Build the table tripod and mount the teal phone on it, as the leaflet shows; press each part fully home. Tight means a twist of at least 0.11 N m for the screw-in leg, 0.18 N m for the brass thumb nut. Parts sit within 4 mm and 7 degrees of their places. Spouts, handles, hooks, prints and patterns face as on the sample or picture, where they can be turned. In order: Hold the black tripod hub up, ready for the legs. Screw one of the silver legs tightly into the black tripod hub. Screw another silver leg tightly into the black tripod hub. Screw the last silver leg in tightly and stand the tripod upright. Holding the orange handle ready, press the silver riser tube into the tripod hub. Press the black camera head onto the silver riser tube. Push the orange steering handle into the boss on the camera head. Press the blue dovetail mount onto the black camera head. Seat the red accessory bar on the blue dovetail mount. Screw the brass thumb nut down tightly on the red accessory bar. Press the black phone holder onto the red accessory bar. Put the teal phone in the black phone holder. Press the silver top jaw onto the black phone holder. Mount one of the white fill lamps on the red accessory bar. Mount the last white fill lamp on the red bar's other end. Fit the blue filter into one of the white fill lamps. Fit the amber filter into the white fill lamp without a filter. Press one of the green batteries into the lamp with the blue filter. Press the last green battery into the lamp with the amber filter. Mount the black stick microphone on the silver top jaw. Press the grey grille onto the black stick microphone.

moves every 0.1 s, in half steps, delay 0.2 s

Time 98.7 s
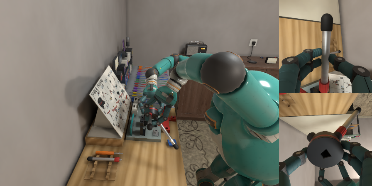C528 R516621438496543410600500496056t500461645i512535646m488534646e561596553 L514610406446580473416450520009t500513645i512487646m488487646e549538351

L500496494498500501500
hold
hold
hold
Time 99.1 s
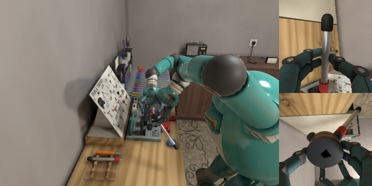C528 R516621437496543410600500496056t500461645i512535646m488534646e560596553 L514610405443578474418447521009t500513645i512487646m488487646e549538350

hold
L501500498
L501500496
hold
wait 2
